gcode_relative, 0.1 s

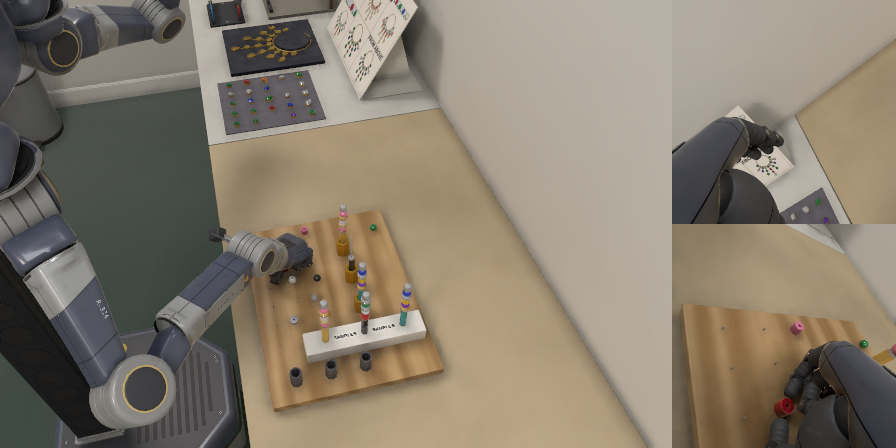R 443 -80 17, -1 5 -100, 67 74 3, 12, tips 18 28 106, 17 66 108, 6 43 74, -10 40 66, -21 39 59. L 505 338 417, 0 0 -100, -100 0 0, 96, tips 15 12 123, 21 -106 124, 4 -106 125, -13 -107 122, -28 -104 102. Base. Camera 390 -814 974, 15 65 -74, 97 -23 -1

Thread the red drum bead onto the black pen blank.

T1 G91 G1 X0.0 Y0.6 Z-0.2 A0.0 B0.0 C0.0 S11.5
T1 M100 (index) 0.0 -1.0 -0.2
